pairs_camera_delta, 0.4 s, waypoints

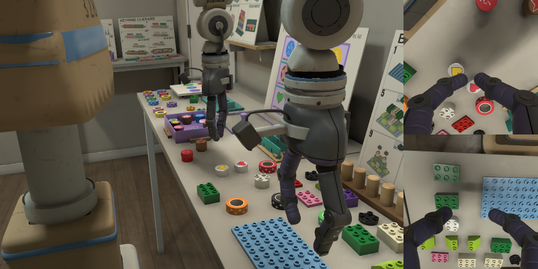R 121 106 425, 5 94 33, -26 -31 91, 43, tips 0 -30 146, 0 29 146. L 37 -3 834, 5 94 34, 38 -33 87, 7, tips 0 12 146, 0 -11 146. Base. Camera 363, -5 -94 -33

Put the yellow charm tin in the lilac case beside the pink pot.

R: position x=+0 y=+0 z=+0 grip=+1 thumb thumb_x=+0 thumb_y=+1 thumb_z=-1 index index_x=+0 index_y=+0 index_z=+0 | L: position x=+5 y=+11 z=-30 rotation rx=-0.3 ry=+2.4 rz=+0.7 grip=+1 thumb thumb_x=+0 thumb_y=+0 thumb_z=+0 index index_x=+0 index_y=+0 index_z=+0 | base forward=+0 left=+0 turn_left=+0.0
